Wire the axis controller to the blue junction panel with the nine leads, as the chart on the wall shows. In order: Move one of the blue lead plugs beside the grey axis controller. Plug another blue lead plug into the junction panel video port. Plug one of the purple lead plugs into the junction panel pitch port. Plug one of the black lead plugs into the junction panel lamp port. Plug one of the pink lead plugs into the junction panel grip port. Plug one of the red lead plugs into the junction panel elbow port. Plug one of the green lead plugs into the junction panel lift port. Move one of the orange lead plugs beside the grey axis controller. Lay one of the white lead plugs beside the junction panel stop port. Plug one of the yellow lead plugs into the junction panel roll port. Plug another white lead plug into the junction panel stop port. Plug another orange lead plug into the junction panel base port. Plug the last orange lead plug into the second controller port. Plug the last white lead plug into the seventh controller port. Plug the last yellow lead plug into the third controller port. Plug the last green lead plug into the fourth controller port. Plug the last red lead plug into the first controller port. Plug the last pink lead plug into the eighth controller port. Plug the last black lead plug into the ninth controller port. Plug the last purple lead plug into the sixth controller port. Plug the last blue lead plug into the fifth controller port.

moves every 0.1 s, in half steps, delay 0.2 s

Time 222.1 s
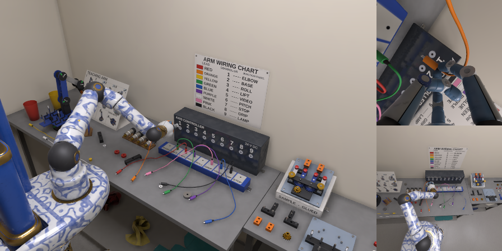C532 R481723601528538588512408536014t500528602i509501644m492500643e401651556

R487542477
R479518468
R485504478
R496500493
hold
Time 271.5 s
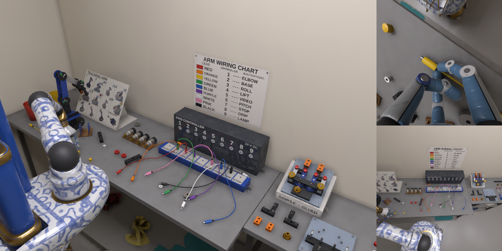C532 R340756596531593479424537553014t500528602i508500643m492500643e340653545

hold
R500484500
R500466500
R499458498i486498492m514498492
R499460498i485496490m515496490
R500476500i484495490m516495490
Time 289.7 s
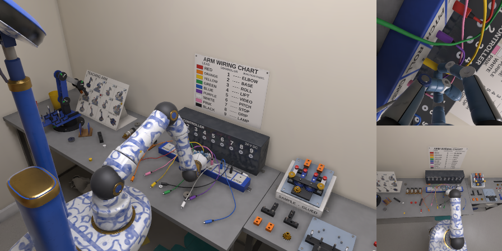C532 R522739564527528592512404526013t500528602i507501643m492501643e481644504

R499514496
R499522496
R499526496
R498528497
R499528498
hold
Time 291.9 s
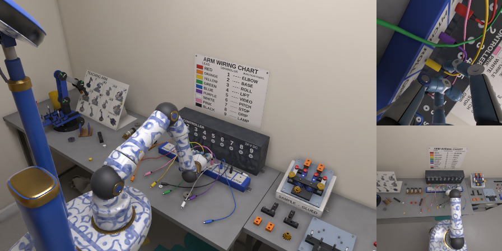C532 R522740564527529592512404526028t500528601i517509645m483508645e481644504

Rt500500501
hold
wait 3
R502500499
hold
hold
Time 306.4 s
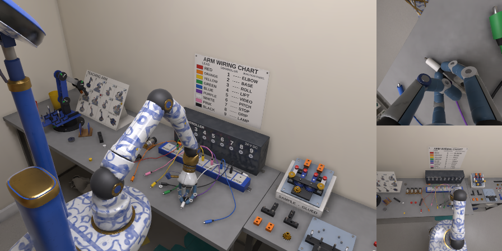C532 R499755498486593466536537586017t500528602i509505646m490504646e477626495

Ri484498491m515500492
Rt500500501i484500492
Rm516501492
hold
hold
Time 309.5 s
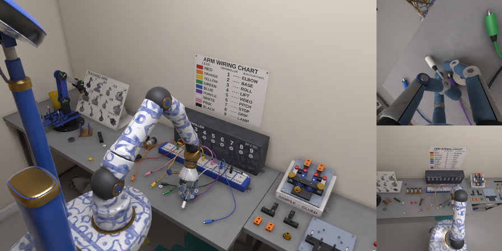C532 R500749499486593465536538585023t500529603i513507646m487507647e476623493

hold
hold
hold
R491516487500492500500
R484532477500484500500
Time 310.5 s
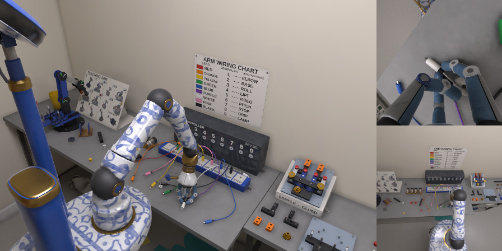C532 R499755497488593465530537588021t500529602i513505645m488505645e477625495

Ri502507504m496508503
Rt500500499i491500500m508500500
R501508497i481491488m519492488
hold
Ri485495490m515495490
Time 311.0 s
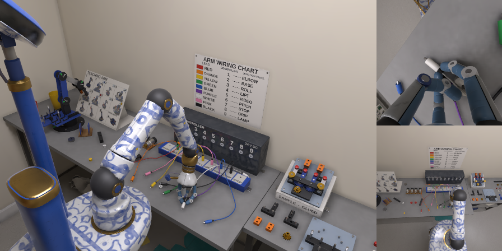C532 R499755497489593465530537588016t500529602i508503645m490503645e477625495

Ri484500491m515499491
Rt500500501m516501492
Rm516500492
hold
hold
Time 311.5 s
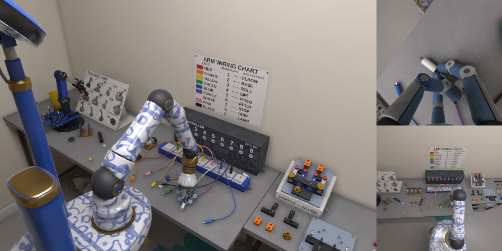C532 R499756497488593464530537588014t500529602i508501643m491501643e477626495

hold
hold
hold
R500482500
R500464500
R500458500
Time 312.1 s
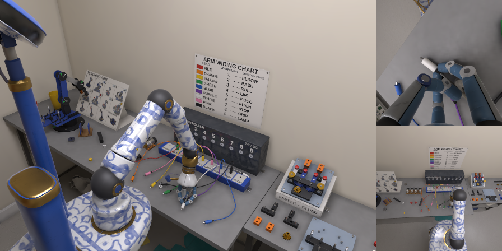C532 R499755497488593464530537588015t500529603i508501643m491501643e476625495

R500462500
R500478500
hold
hold
hold
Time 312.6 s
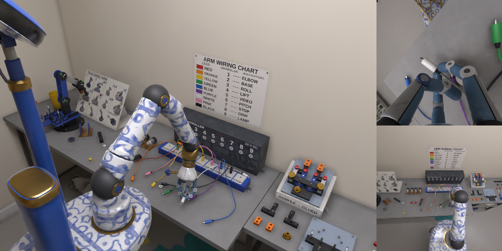C532 R499747497489593465530537588015t500529603i508501643m491501643e474620491

R504484502
R509464503
R517434508
R524404510
R527390511
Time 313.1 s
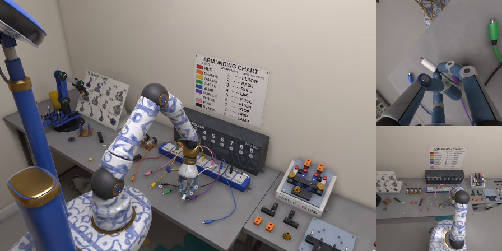C532 R501739498489593465530537588014t500529603i508501643m491501643e472615488

R531386513
R531384513
R529384512502498499500
R529386512506494494500
R532388512509490489500
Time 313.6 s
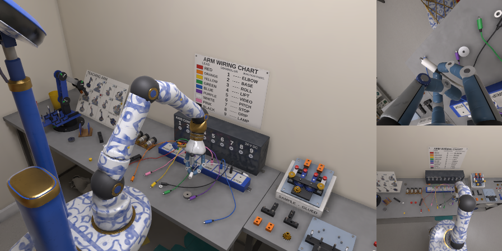C532 R509707501490593466529536589014t500529603i508501643m491501643e465605476

R539398515513484484500
R547410519515480480500
R561428529515478480500
R573444537514478478500
R582454543513478477500
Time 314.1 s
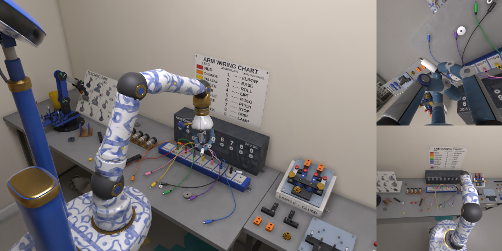C532 R521681507509597479519519596014t500529602i508501643m491501643e458599467

R585456544513478477500
R586456546512480478500
R587458547512480478500
R589458546510478476500
R585458544508478476500
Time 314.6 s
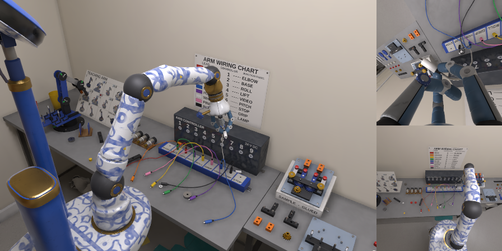C532 R545668520531595494502506600014t500529603i508501643m491501643e464602471

R579462546508480476500
R575466546506480477500
R572466546504480478500
R568468544504482478500
R555474538504482478500
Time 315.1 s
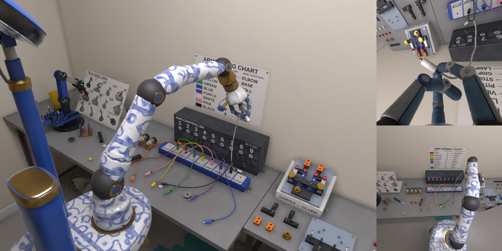C532 R568657532549587507483502599014t500529602i508501643m491501643e474610477

R538482528503482479500
R521490513
hold
hold
R500500500501498497500
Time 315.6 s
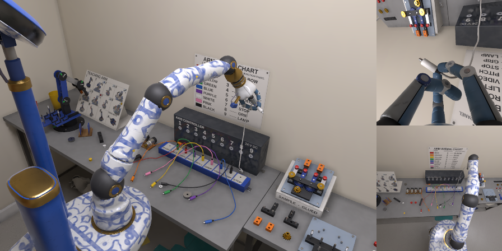C532 R577652538559580514473503596014t500529603i508501643m491501643e477613479

hold
R500500500500500500500
hold
hold
R501486502500494493500
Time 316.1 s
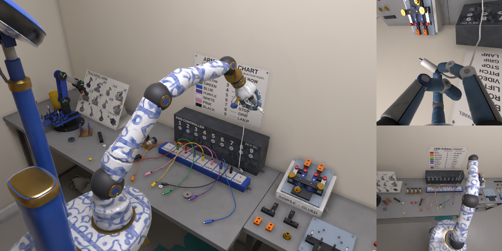C532 R577652538560579514472503596014t500529603i508501643m491501643e477612478

R504466502499486484500
R503438501498484482500
R504416499498486482500
R502406499496486483500
R499402498493486483500
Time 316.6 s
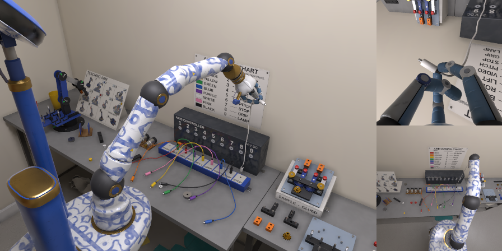C532 R578642539566572519464508593014t500529603i508501643m491501643e474610476

R493402493493486483500
R486404486494488484500
R477408477494488484500
R469422472493488486500
R462448465491488487500
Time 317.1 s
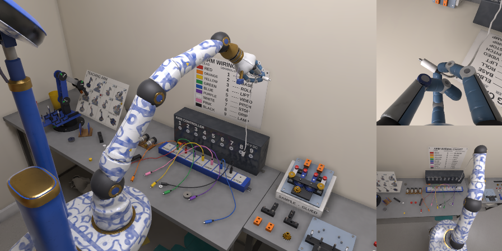C532 R575613536575562525454521586014t500529602i508501643m491501643e471605472

R455476458491490487500
R448490451491490487500
R439496445489490488500
R432498438488490489500
R425498432487490492500
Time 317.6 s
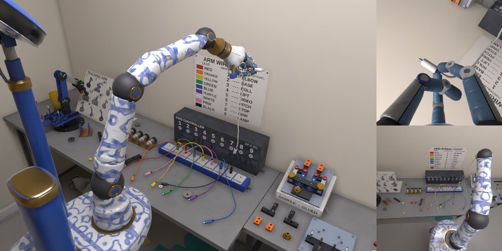C532 R562605524580553528449535579014t500529603i508501643m491501643e452594456

R418498425487490495500
R414498423486492493500
R414498423484492494500
R419498427485492496500
R427498434485492496500
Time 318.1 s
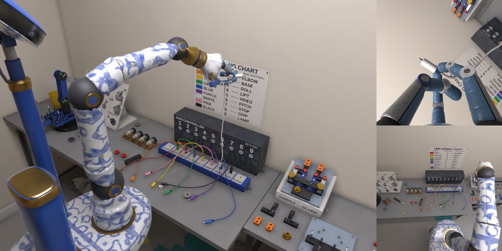C532 R539604503582549529446550568014t500529602i508501643m491501643e427591434

R434498441483492497500
R441498448482494498500
R447498454482494498500
R454498461483492500500
R463498467483492500500
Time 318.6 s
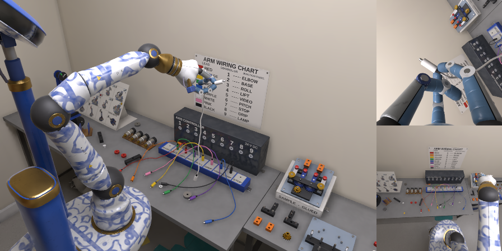C532 R522604488583548528445561557014t500529603i508501643m491501643e413596421

R472498476481494501500
R477498484480494499500
R484502491481492501500
R489506495482492502500
R494506499488496501500
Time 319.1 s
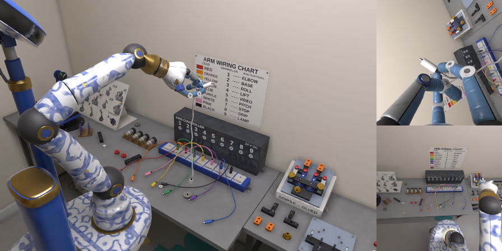C532 R513604481582551526443571541014t500529602i508501643m491501643e407601412

R498502501
hold
hold
hold
hold
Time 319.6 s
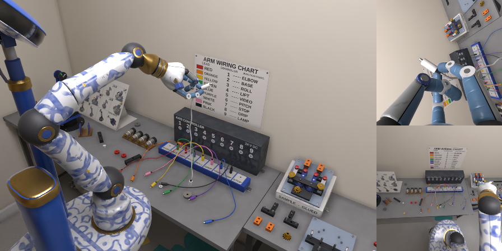C532 R512605481581553524441573535014t500529603i508501643m491501643e408601412

hold
hold
hold
hold
R501528502491496501500
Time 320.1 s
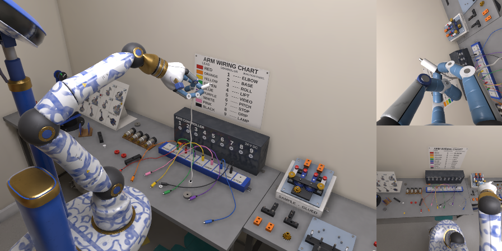C532 R512605481581553524441573535014t500529602i508501643m491501643e408601412

R501556504482494502500
R500568507479492502500
R501572509478490503500
R502574506477492506500
R502576506478492507500
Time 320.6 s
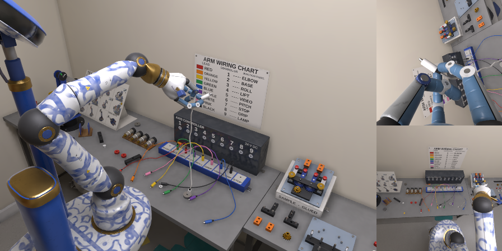C532 R512620482579558521439576520014t500529603i508501643m491501643e408601412

R501576509478492507500
R500574507477492508500
R502572506478490510500
R502568506480492509500
R501550504486494507500
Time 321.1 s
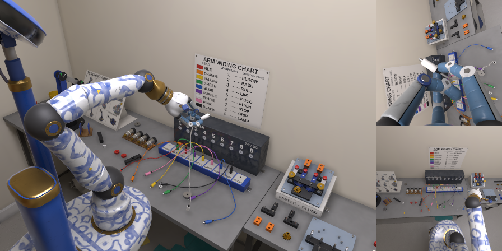C532 R513641484573567513433574498014t500529602i508501643m491501643e412598415

R501528504492496506500
R501512502495498503500
hold
hold
hold
